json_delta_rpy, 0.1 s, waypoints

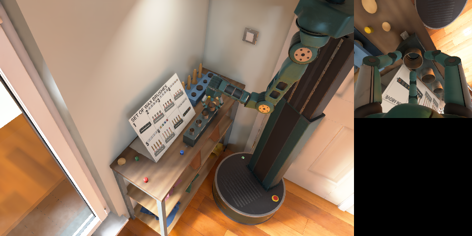R 239 -305 110, 0 0 -100, 59 80 0, 58, tips 0 -37 152, 32 19 152, -33 19 152. Base. Camera 914 521 1233, -30 -56 -77, -89 46 1

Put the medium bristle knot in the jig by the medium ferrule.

{"arm": {"position": {"x": 0.1, "y": -0.1, "z": 13.5}, "grip": 0.39, "thumb": {"thumb_x": 0.0, "thumb_y": -0.1, "thumb_z": 0.0}, "index": {"index_x": 0.1, "index_y": 0.2, "index_z": -0.1}, "middle": {"middle_x": -0.4, "middle_y": -0.2, "middle_z": -0.1}}}
